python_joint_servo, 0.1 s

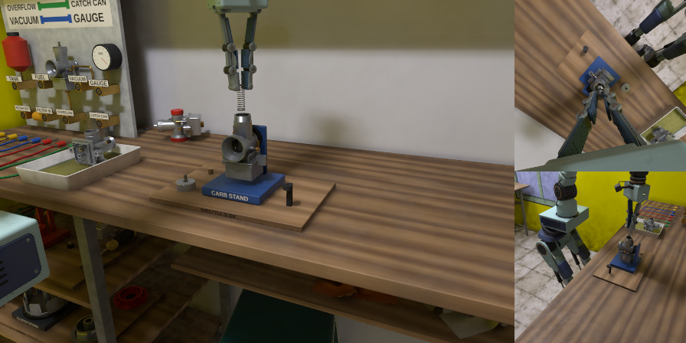R joints 23 21 5 86 -2 72 -75, 507 -169 238, 0 0 -100, -84 55 0, 15. Torso joints 344. Camera -167 -513 328, 85 40 -34, 42 -91 -2
arm.servo_j([0.398, 0.371, 0.080, 1.509, -0.035, 1.265, -1.304])
arm.gripper.move(0.015)
torso.move(0.344)

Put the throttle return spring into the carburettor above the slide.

arm.servo_j([0.397, 0.375, 0.080, 1.509, -0.035, 1.260, -1.302])
arm.gripper.move(0.010)
